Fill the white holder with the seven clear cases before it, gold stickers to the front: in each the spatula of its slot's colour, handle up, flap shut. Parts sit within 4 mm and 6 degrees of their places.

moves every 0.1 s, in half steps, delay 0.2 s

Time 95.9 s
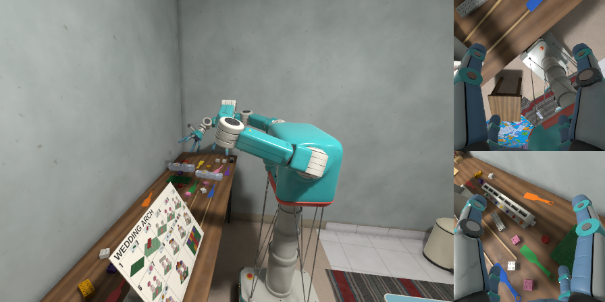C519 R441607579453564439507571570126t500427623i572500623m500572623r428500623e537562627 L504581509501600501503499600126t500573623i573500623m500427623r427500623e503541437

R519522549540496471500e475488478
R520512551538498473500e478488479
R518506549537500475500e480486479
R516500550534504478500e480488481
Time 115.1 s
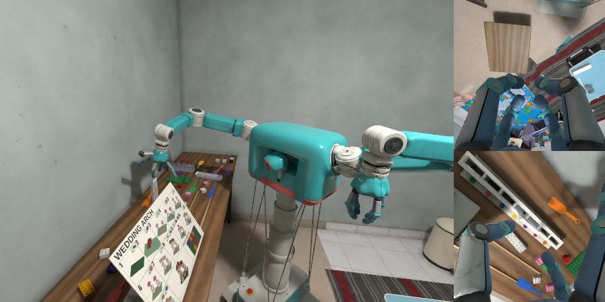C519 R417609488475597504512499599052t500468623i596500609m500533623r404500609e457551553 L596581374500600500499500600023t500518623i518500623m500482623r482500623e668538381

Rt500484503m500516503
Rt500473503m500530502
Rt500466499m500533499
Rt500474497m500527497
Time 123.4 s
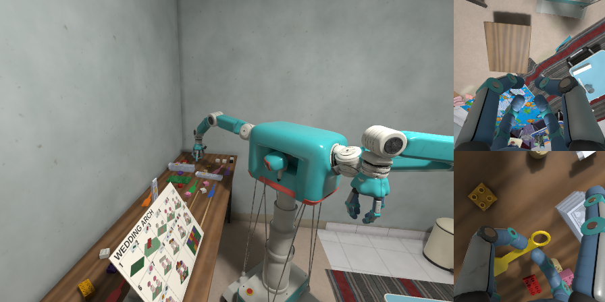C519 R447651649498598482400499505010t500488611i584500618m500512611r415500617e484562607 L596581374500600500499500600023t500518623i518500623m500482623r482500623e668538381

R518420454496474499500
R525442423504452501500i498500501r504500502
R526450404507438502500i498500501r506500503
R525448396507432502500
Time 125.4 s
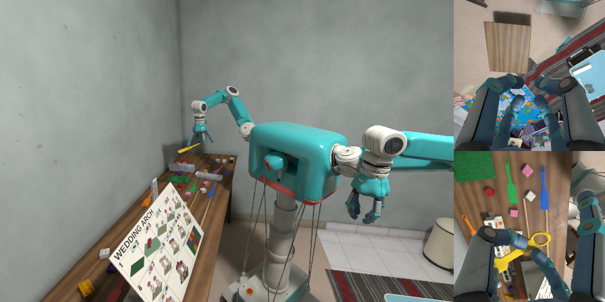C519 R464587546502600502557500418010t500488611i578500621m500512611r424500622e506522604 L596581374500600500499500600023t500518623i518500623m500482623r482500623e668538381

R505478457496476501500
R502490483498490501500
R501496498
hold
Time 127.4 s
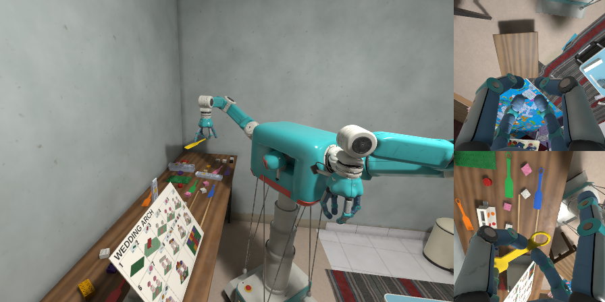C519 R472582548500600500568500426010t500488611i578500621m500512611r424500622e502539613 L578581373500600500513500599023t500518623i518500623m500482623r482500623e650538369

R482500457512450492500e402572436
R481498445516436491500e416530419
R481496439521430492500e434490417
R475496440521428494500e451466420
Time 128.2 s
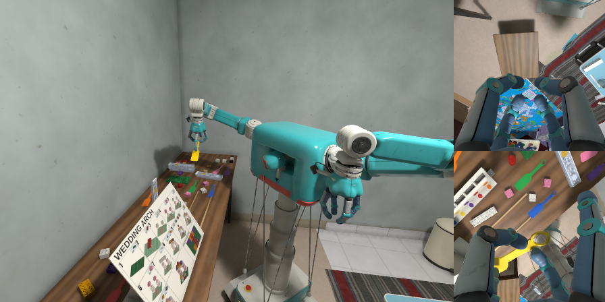C519 R462582528498597525600501502010t500488611i578500621m500512611r424500622e475547588 L578581373500600500513500599023t500518623i518500623m500482623r482500623e650538369

R452494424519424509500e491456422
R449492421518424512500e500450425
R450492414516424514500e510444429
R449492410513424517500e511456435
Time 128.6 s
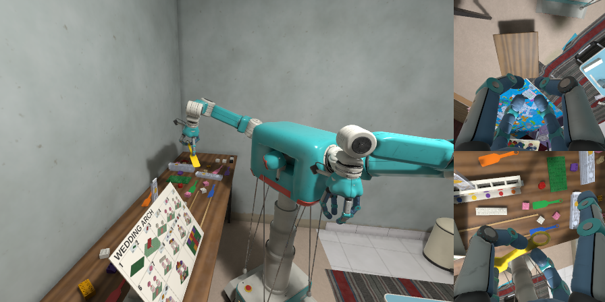C519 R451581512477591533583501556010t500488611i578500621m500512611r424500622e470538569 L578581373500600500513500599023t500518623i518500623m500482623r482500623e650538369

R449490406512424520500
R451490404510428520500
R459492418507440517500
R471494439503454512500
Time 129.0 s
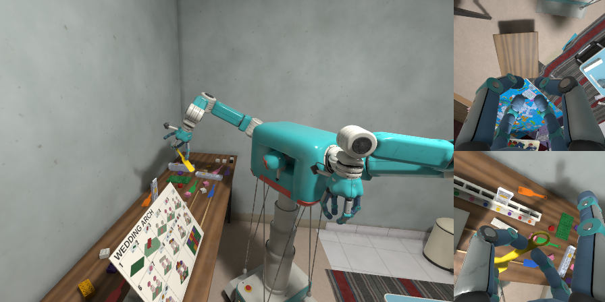C519 R439579492449583522540501592010t500488611i578500621m500512611r424500622e472529555 L578581373500600500513500599023t500518623i518500623m500482623r482500623e650538369

R485496467502474508500
hold
hold
hold
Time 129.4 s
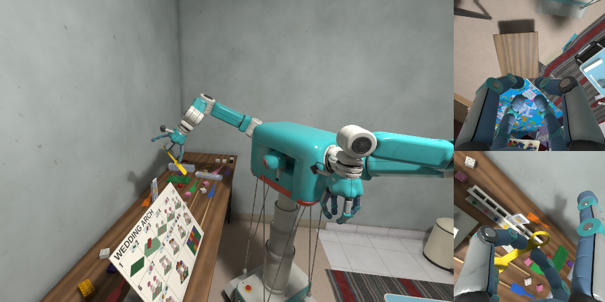C519 R433578481439579509513499599010t500488611i578500621m500512611r424500622e471531549 L578581373500600500513500599023t500518623i518500623m500482623r482500623e650538369

hold
hold
hold
hold
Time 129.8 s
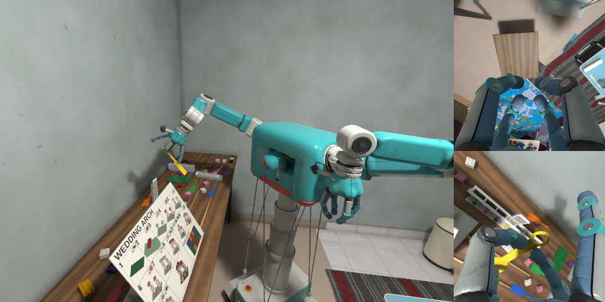C519 R433578481439579508513500599010t500488611i578500621m500512611r424500622e471531549 L578581373500600500513500599023t500518623i518500623m500482623r482500623e650538369

R488498508500500516500
R469498515503500534500
R449500520508502554500
R437504526510502568500
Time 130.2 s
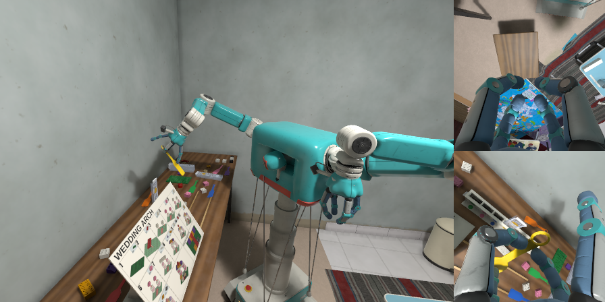C519 R430578482432573509513500599010t500488611i578500621m500512611r424500622e471531549 L578581373500600500513500599023t500518623i518500623m500482623r482500623e650538369

R434506524509502570500
R440506523508502566500
R462514514506500546500
R486522508503500526500
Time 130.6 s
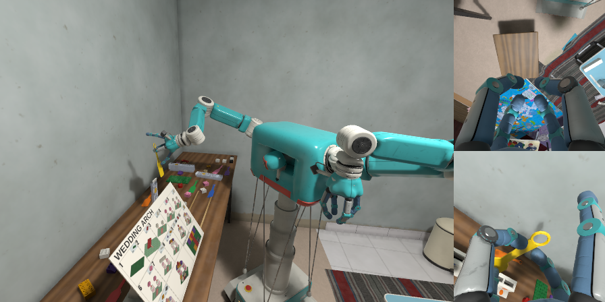C519 R416579487407533514515500599010t500488611i578500621m500512611r424500622e469534548 L578581373500600500513500599023t500518623i518500623m500482623r482500623e650538369

R497522503e496514486
R501520502
R504514501
R506512500
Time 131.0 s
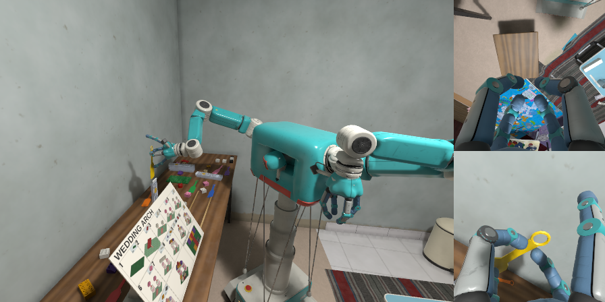C519 R412583488402516515515500599010t500488611i578500621m500512611r424500622e468540545 L578581373500600500513500599023t500518623i518500623m500482623r482500623e650538369

R508504500
R510500499e504490491
R512498499e507482488
R512500499e506488490
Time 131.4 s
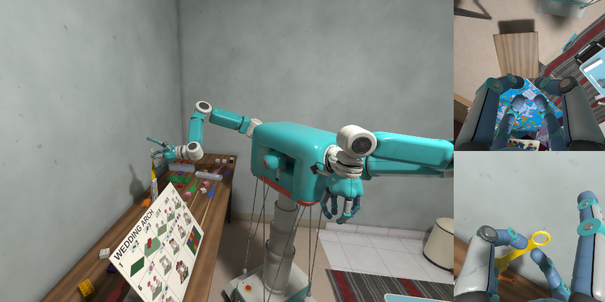C519 R414586488402516514515500599010t500488611i578500621m500512611r424500622e467541544 L578581373500600500513500599023t500518623i518500623m500482623r482500623e650538369

R506506500e502498493
R502510501
R501518502
R496526501499500498500
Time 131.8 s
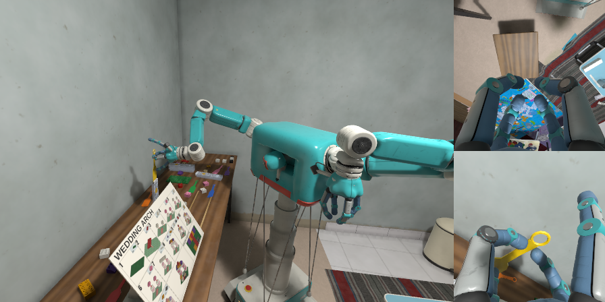C519 R415587488402516514515500599010t500488611i578500621m500512611r424500622e468538542 L578581373500600500513500599023t500518623i518500623m500482623r482500623e650538369

R492538502499500496500t500509493i499500500m500488492
R490552503500500492500
R492568502
R494576502499500496500i498500501
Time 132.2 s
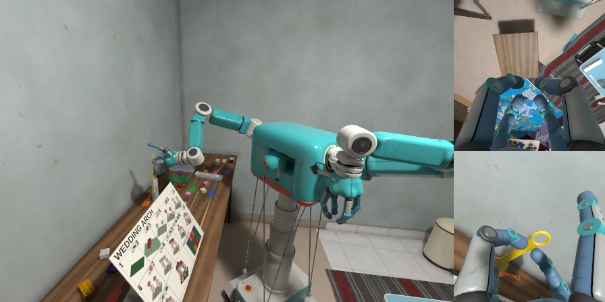C519 R414595488403518514515500599010t500488611i577500621m500512611r424500622e467542541 L578581373500600500513500599023t500518623i518500623m500482623r482500623e650538369

R496574501
R498566501499500498500
R500548500499500498500
R501532502
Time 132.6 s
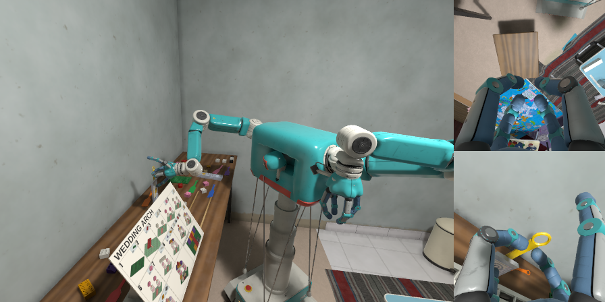C519 R413611488403521514515500599010t500489610i576500622m500512612r424500622e465552538 L578581373500600500513500599023t500518623i518500623m500482623r482500623e650538369

R501514502499498498500
Rt500507495m500486490
R500496500500500500500
hold
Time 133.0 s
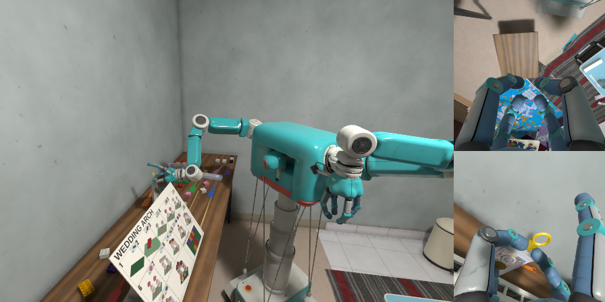C519 R412618488404523514514500599010t500489610i575500622m500512612r424500622e465558536 L578581373500600500513500599023t500518623i518500623m500482623r482500623e650538369

hold
R502496501t500505496m500489492
Rt500502499m500496498
Rt500499500m500501500
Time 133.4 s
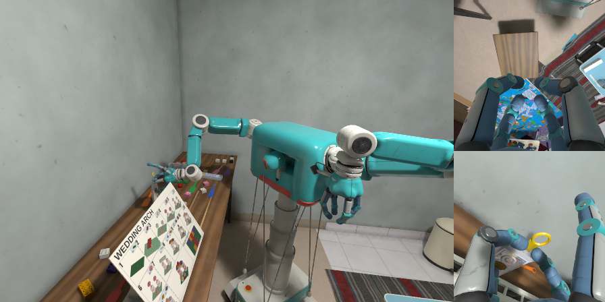C519 R412618488404523514514500599010t500489610i575500622m500512612r424500622e465558536 L578581373500600500513500599023t500518623i518500623m500482623r482500623e650538369

Rt500498500m500502500
Rt500496500m500504500
Rt500496500i505500498m500505500r495500498
hold
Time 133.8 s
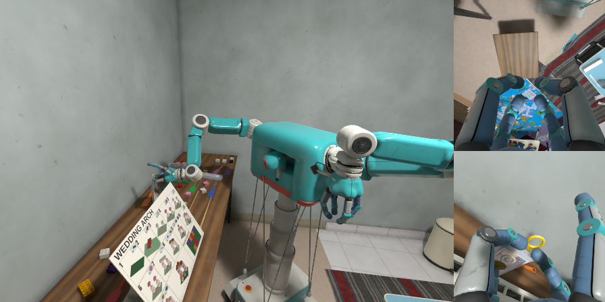C519 R412617488404523514514500599012t500488610i575500622m500513612r424500622e465557536 L578581373500600500513500599023t500518623i518500623m500482623r482500623e650538369

Ri508500496r492500496
R501498502499500498500i509500494m500501499r490500494
R504496501499500490500t500499501i509500494m500500499r488500491
R508494500497500480500i509500493r489500492
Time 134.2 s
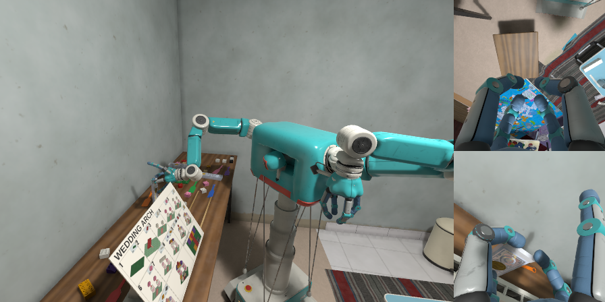C519 R412617488404523514514500599020t500484610i581500620m500517612r418500619e465557536 L578581373500600500513500599023t500518623i518500623m500482623r482500623e650538369

R508494500496500472500i510500492
R508496500496498470500i508500494r494500495
R508496500496498470500i505500496
R508496500496500470500i503500498
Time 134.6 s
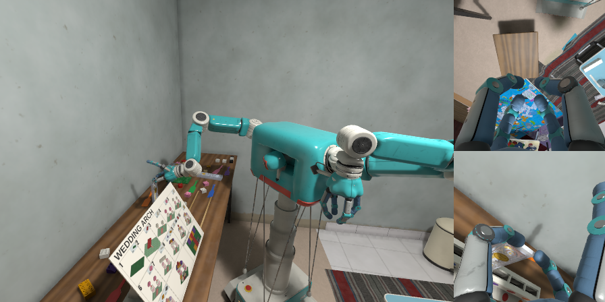C519 R414617488409538513514499599020t500484611i592500612m500517611r406500611e465554539 L578581373500600500513500599023t500518623i518500623m500482623r482500623e650538369

R508494500496500470500
R508494500496498472500e502478516
R508496500495498472500
R508500500496500476500
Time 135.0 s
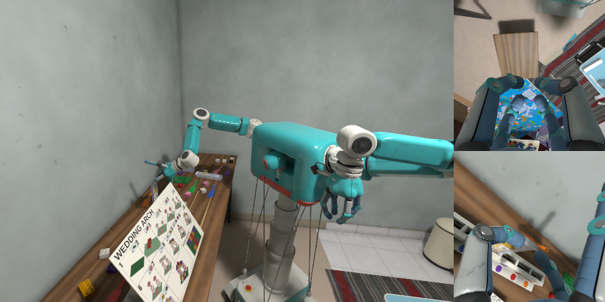C519 R416618488419558511513500599020t500484611i596500608m500517611r404500609e465550544 L578581373500600500513500599023t500518623i518500623m500482623r482500623e650538369

R502510501498500484500
R494516502
R485510504
R476502504
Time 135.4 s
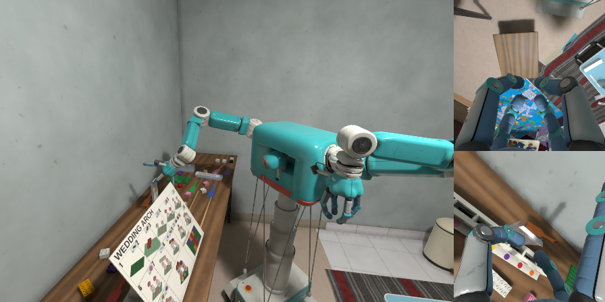C519 R417619488429570509513500599020t500484611i596500609m500517611r404500608e465548547 L578581373500600500513500599023t500518623i518500623m500482623r482500623e650538369

R472498505
R474500505
R478500504
R484500502
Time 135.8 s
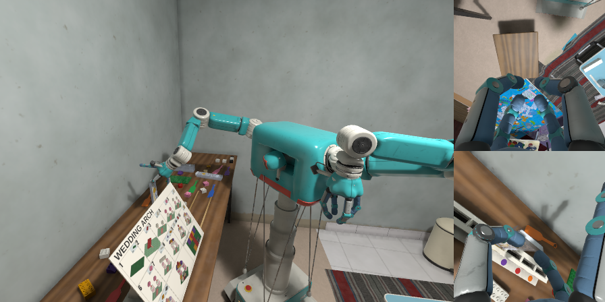C519 R411621489429570509513500599020t500484611i596500609m500517611r404500608e465550547 L578581373500600500513500599023t500518623i518500623m500482623r482500623e650538369

R490502501
R496506501
R500510500
R501512502m500500501
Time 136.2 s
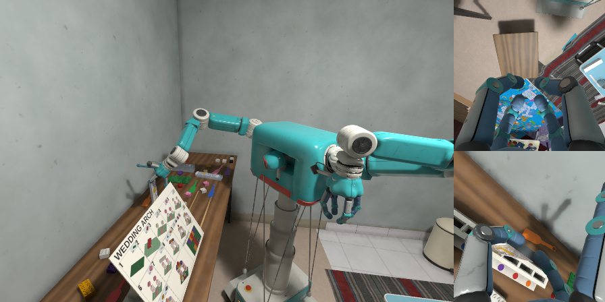C519 R408621489429570509513500599020t500484611i596500609m500517611r404500608e464551547 L578581373500600500513500599023t500518623i518500623m500482623r482500623e650538369

Rt500499501
hold
R501508502
hold
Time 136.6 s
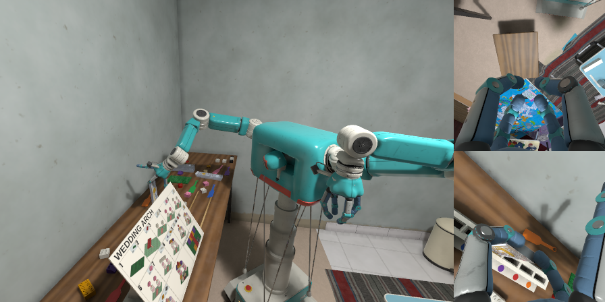C519 R408622489428569509513500599019t500484611i596500609m500516610r404500608e464552546 L579581373500600500513500599023t500518623i518500623m500482623r482500623e650538369

R502508501t500497501m500502502
R511506501t500496501m500503502
R516502500
R513486501m500504502
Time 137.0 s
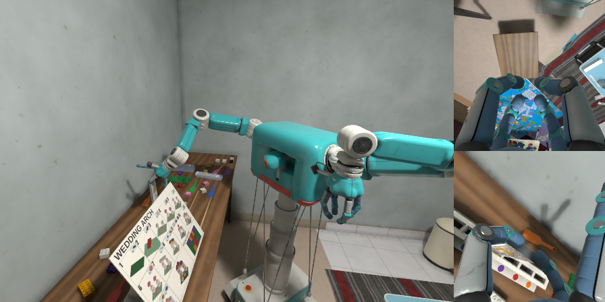C519 R408622489428569509513500599020t500483611i596500609m500516610r404500608e464552546 L579581373500600500513500599023t500518623i518500623m500482623r482500623e650538369

R507466502t500497501m500504502
R504450501t500500501m500502501
R504450499t500501500m500500499
R502466501m500499499
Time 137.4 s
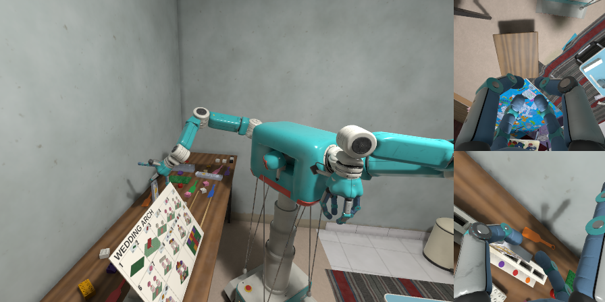C519 R410618489429570509513500599027t500480612i596500609m500520612r404500608e465550547 L578581373500600500513500599023t500518623i518500623m500482623r482500623e650538369

hold
hold
Rt500501500
hold
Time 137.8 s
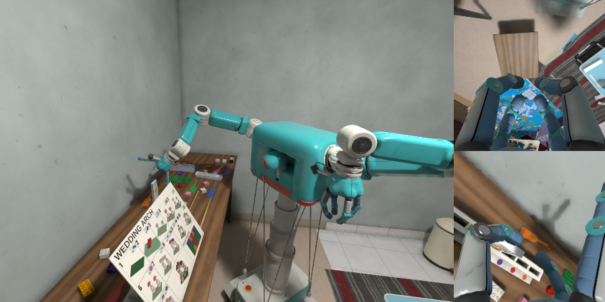C519 R410612489429570509513500599025t500481611i596500609m500519611r404500608e465546549 L578581373500600500513500599023t500518623i518500623m500482623r482500623e650538369

Rt500500501m500500501
Rt500491507m500508507
Rt500476513m500527514
Rt500459512m500544512
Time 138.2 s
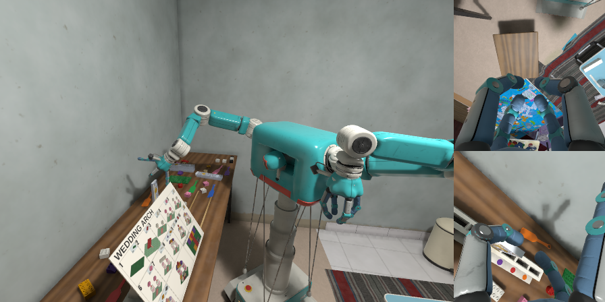C519 R411612489429570509513500599025t500481612i596500609m500519612r404500608e465546549 L578581373500600500513500599023t500518623i518500623m500482623r482500623e650538369

Rt500456506m500545506
Rt500470500m500530499
Rt500482497m500517497
Rt500493498m500507498
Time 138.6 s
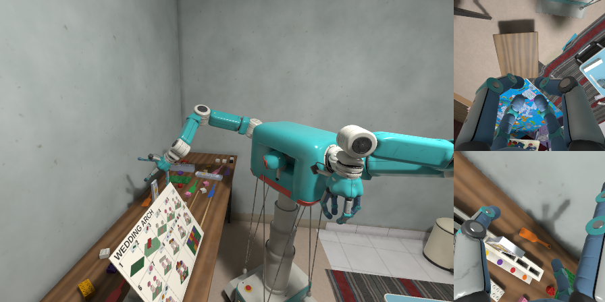C519 R411612489429570509513500599110t500439626i596500609m500562626r404500608e465546549 L578581373500600500513500599023t500518623i518500623m500482623r482500623e650538369

hold
hold
R509492525501500496500t500507500m500494500
R518486551499502490500t500513500m500488500
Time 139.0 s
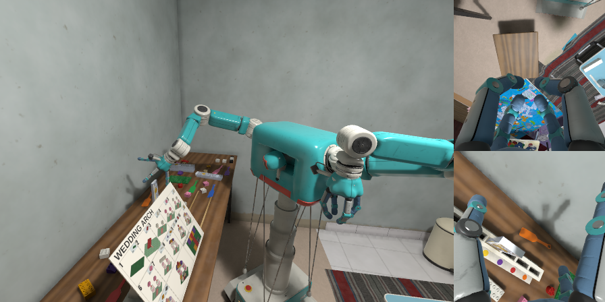C519 R411612489429570509513500599126t500427623i596500609m500573623r404500608e465546549 L578581373500600500513500599023t500518623i518500623m500482623r482500623e650538369

R528484581496504486500
R536488602497504482500t500509499m500490499e519474599
R538502610496504478500t500506500m500490500e527480605
R539516612496504478500t500505500m500489500e530494604
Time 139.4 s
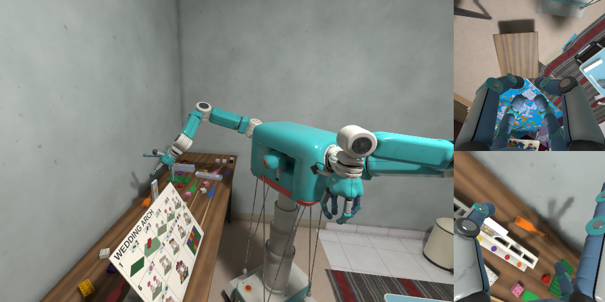C519 R415611502435575510515500599109t500439623i596500609m500561624r404500608e466543559 L578581373500600500513500599023t500518623i518500623m500482623r482500623e650538369

R537526612496504478500t500505500m500488500e536502602
R537534612496504478500t500506500m500489500e541506597
R539540612496504478500t500507500m500489500e545512589
R539540612497504480500t500508500m500488500e552510585
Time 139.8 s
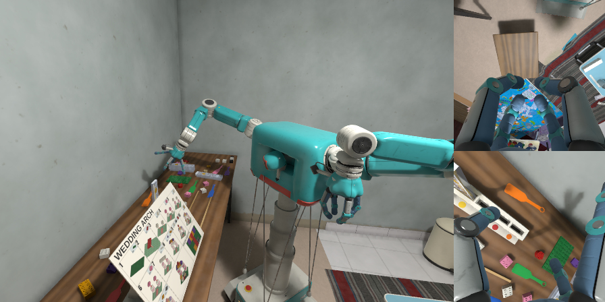C519 R424615526448585508517501598090t500446623i596500609m500549623r404500608e473541582 L578581373500600500513500599023t500518623i518500623m500482623r482500623e650538369

R537542612497504480500t500508500m500489500
R536540610496504478500t500508500m500495500
R536540610496504478500t500507500m500495500
R536540610494504479500m500498500
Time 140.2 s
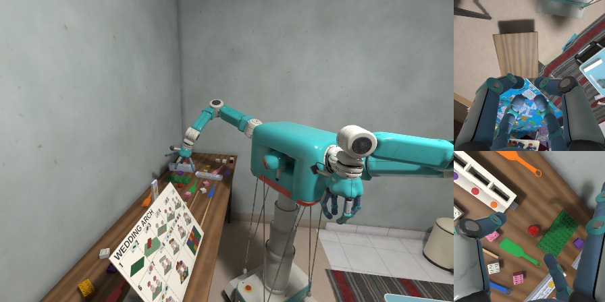C519 R433625550462592507521501598069t500455623i596500609m500537623r404500608e485543601 L578581373500600500513500599023t500518623i518500623m500482623r482500623e650538369

R537540612494504479500t500507499i499500501m500487497r502500501
R537540612497504480500t500503500i500500499m500499500r499500500
R536540610497504480500t500505500
R538542610496502478500
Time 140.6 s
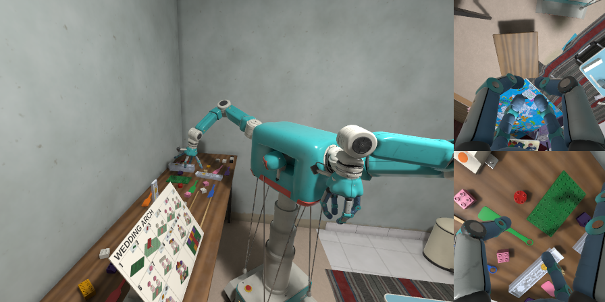C519 R441634574478597504524501597055t500462623i596500609m500530623r405500609e498545613 L578581373500600500513500599023t500518623i518500623m500482623r482500623e650538369

R536540608497502480500
R534538603497504480500i502500498m500501500
R527530584498502484500i502500498
R518520557497502490500i502500498
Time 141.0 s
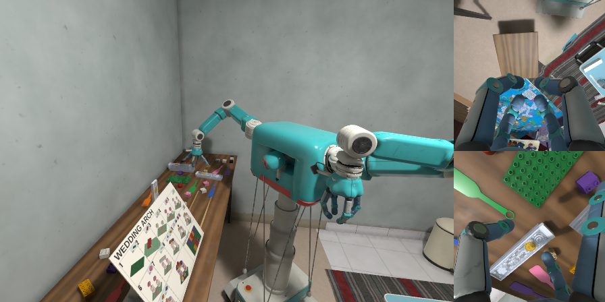C519 R450643598493600502527500596054t500466623i593500611m500533623r403500608e507545618 L578581373500600500513500599023t500518623i518500623m500482623r482500623e650538369

R510508530i502500498
Ri502500498
Ri502500498
Ri502500498
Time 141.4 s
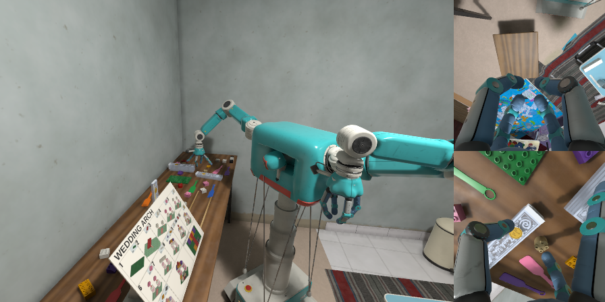C519 R454647609499600500528500596054t500466623i592500612m500534623r403500608e507545619 L578581373500600500513500599023t500518623i518500623m500482623r482500623e650538369

hold
hold
R498526501i504500497
R494552502
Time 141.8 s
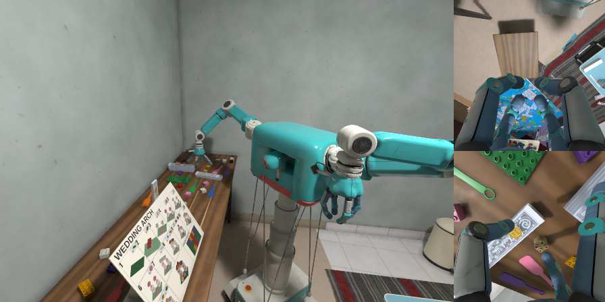C519 R454647609499600500528500596054t500466623i590500614m500534623r403500608e508545619 L578581373500600500513500599023t500518623i518500623m500482623r482500623e650538369

R494562502
R496556501i503500497
R500550500i503500497
R500542500i503500497
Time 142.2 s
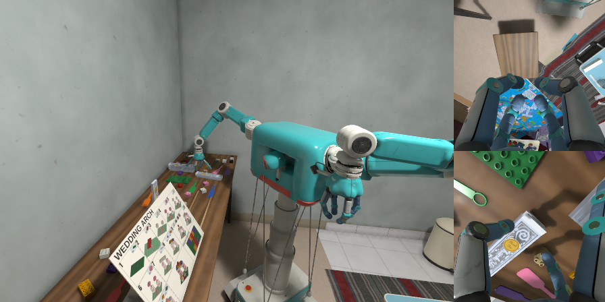C519 R453658609500600500528500596054t500466623i593500611m500534623r403500608e500548616 L578581373500600500513500599023t500518623i518500623m500482623r482500623e650538369

R500524500i502500498
hold
R502498501
Ri502500498
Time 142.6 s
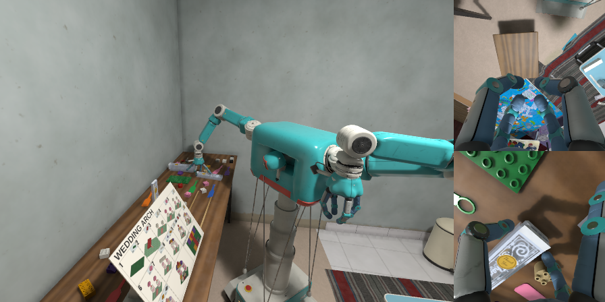C519 R453666609500600500528500596054t500466623i593500612m500534623r403500608e494552612 L578581373500600500513500599023t500518623i518500623m500482623r482500623e650538369

Rt500504500i504500496m500495500
Rt500505500
Rt500505500m500495500
Rt500505500m500494500
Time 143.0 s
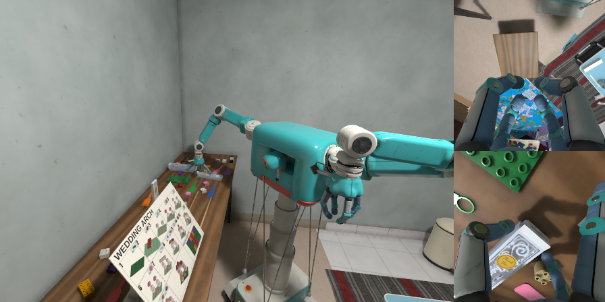C519 R453666609499600500528500596051t500468623i592500613m500532623r403500608e494552612 L578581373500600500513500599023t500518623i518500623m500482623r482500623e650538369

Rt500505500m500495500
Rt500501500m500499500
R500492500i504500497m500498499r502500502
R504470499i503500497
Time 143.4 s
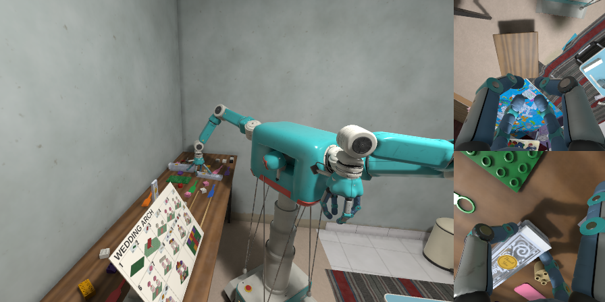C519 R453666609499600500528500596042t500472624i592500612m500528624r403500608e494552612 L578581373500600500513500599023t500518623i518500623m500482623r482500623e650538369

R508442498t500501499r503500502
R514408496i501500499r502500502
R521384494i499500501
R531376494501498502500r501500501
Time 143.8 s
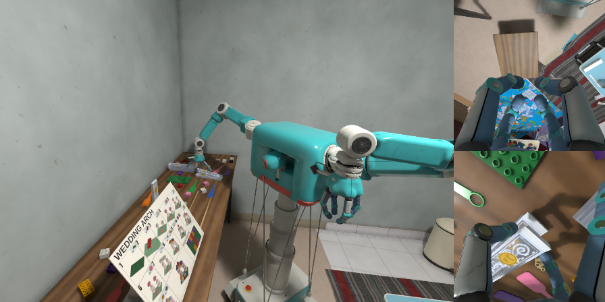C519 R454657608499600500528500596043t500471623i594500610m500528623r406500610e499549615 L578581373500600500513500599023t500518623i518500623m500482623r482500623e650538369

R541376491502498506500r501500501
R549378489502500508500r500500499
R550382484502500508500r500500499
R538396471502500506500
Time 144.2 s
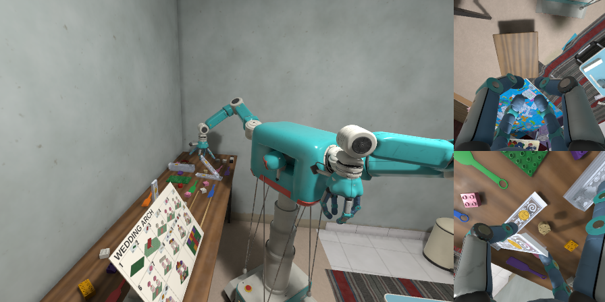C519 R461630607496600501527500596043t500472623i593500611m500528623r406500611e521541623 L578581373500600500513500599023t500518623i518500623m500482623r482500623e650538369

R522416452501500504500r498500499
R495450421501498504500
R472480391501496504500
R461494378501496502500
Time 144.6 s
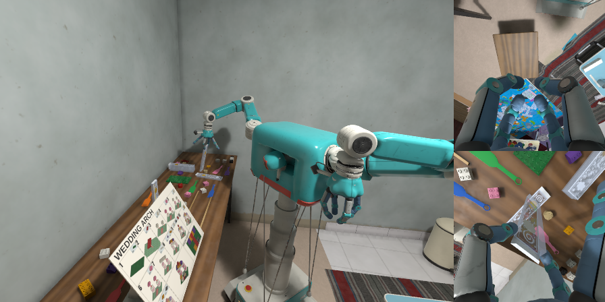C519 R467610598491600503527500596043t500472623i593500611m500528623r408500612e537538624 L578581373500600500513500599023t500518623i518500623m500482623r482500623e650538369

R460496376501496502500r501500500
R460496376499496504500r501500501
R462494376499496504500
R460494376499496504500
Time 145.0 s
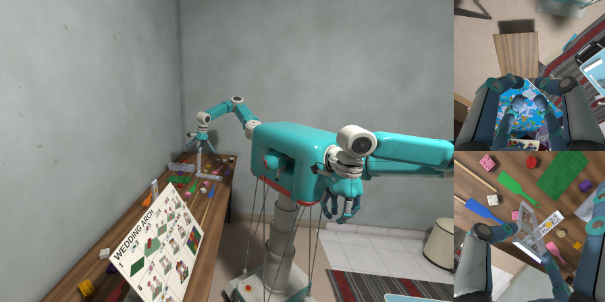C519 R459609572489599503524499597043t500471623i593500611m500528623r407500611e518539621 L578581373500600500513500599023t500518623i518500623m500482623r482500623e650538369

R460494376499496504500
R460494376501496504500r499500499e397516418
R462494378501496504500
R462492376499496504500
